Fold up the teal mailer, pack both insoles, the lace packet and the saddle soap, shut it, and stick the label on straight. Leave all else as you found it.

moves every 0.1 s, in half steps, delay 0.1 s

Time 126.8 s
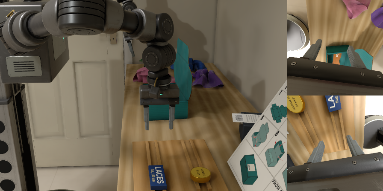C519 R510604469500600500400500495060e466514436 L497585637524597502597476492070e463497690

R492500396e453506461
R493510404e458520464
R493524416498502500500
R497544447
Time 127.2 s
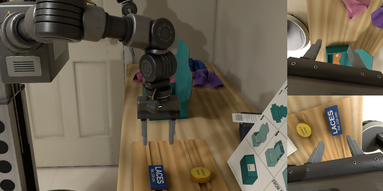C519 R508606448500600501400500496060e456517427 L497585637524597502597476492070e463497690

R499552480
R500536498
R502512502
hold
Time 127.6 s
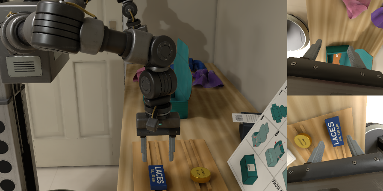C519 R508614443500600500400500497060e454522425 L497585637524597502597476492070e463497690

hold
R498516498500498500500
R499534496
R497548496500498500500
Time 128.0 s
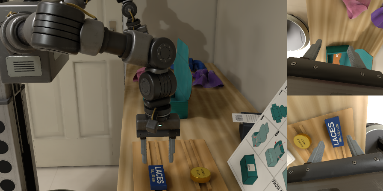C519 R508616443500600500400500496060e455523425 L497585637524597502597476492070e463497690

R497550496500498500500e503532496
R499546496500498500500e504530499
R500534498e508522503
R500520500
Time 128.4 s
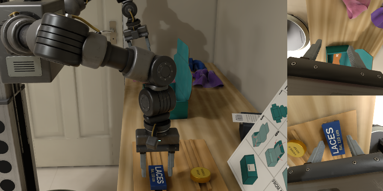C519 R508626442500600500400500495060e456529424 L497585637524597502597476492070e463497690

R500506502
hold
R500498500500500500497
hold
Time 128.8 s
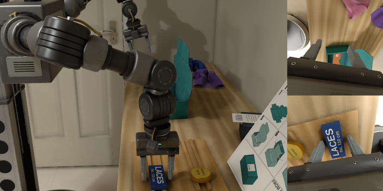C519 R508628442500600500400500495060e456530425 L497585637524597502597476492070e463497690

R500500500500500500497
hold
R500500500500500500497
hold
